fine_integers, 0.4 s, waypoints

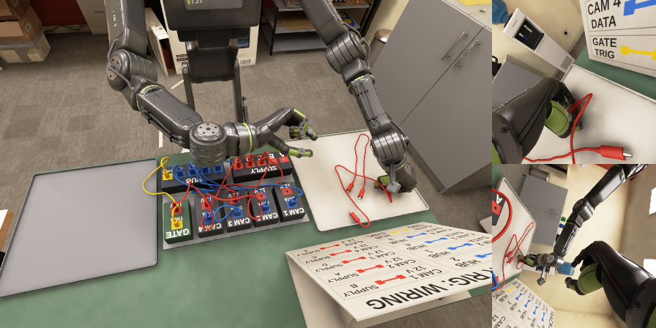R 569 142 242, 44 85 -31, -83 51 22, 13, tips 15 27 124, 15 67 125, 6 43 74, -10 41 66, -22 39 59. L 611 460 0, -8 4 -100, -40 -92 0, 8, tips 17 -28 106, 18 -60 108, 6 -43 74, -10 -40 66, -22 -39 59. Base. Camera 849 -76 625, -54 15 -82, 20 98 5
56854,14215,24220,-8329,18076,8892,1317,1461,2694,12408,1497,6703,12533,604,4319,7444,-980,4053,6562,-2156,3870,5931,61126,46012,42,-30531,6313,1331,803,1708,-2848,10622,1812,-5965,10776,601,-4336,7413,-1040,-4045,6599,-2158,-3939,5928,0,0,0

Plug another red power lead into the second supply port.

56859,14217,24206,-8335,18085,8882,1302,1478,2709,12408,1470,6674,12525,595,4321,7455,-985,4052,6552,-2135,3873,5935,61085,45904,-82,-30550,6332,1357,555,1714,-2804,10623,1917,-5265,10828,594,-4355,7427,-1053,-4068,6595,-2093,-3912,5885,5,10,1
